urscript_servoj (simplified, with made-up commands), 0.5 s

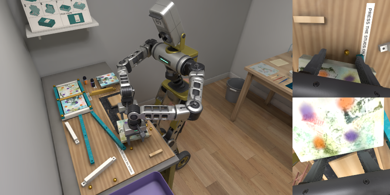R joints 81 -12 -80 55 -104 96 -4, 468 109 107, -1 -1 -100, 94 -34 -1, 66. L joints 79 43 -76 78 -100 94 103, 529 274 107, 1 1 -100, 94 -34 0, 66. Torso joints 404. Base. Camera 860 839 944, -45 -63 -63, -81 59 -1
right: servoj([1.4129, -0.2037, -1.3888, 0.9652, -1.8130, 1.6705, -0.0778])
right: rq_move(102)
left: servoj([1.3775, 0.7563, -1.3308, 1.3586, -1.7464, 1.6465, 1.8017])
left: rq_move(102)
set_torso([0.404])
set_base([0.000, 0.000, 0.0000])

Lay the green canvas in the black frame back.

right: servoj([1.4147, -0.2093, -1.3852, 0.9595, -1.8145, 1.6603, -0.0724])
left: servoj([1.3763, 0.7527, -1.3285, 1.3665, -1.7354, 1.6462, 1.8025])
left: rq_move(103)
set_base([0.000, 0.000, -0.0600])
